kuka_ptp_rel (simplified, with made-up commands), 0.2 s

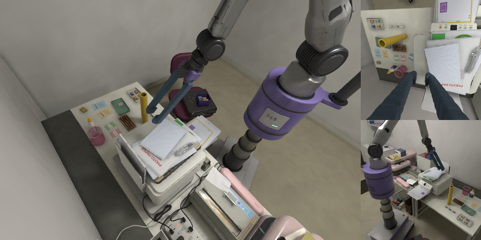R joints 48 35 129 -7 -14 -21, 525 -527 389, 35 -34 -87, 38 90 -20, 34. Torso joints 370. Camera 981 -190 1069, -58 -25 -78, -52 84 12

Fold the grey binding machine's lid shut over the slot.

PTP_REL {A1 -3.63, A2 -0.90, A3 3.14, A4 2.58, A5 -2.86, A6 0.87}
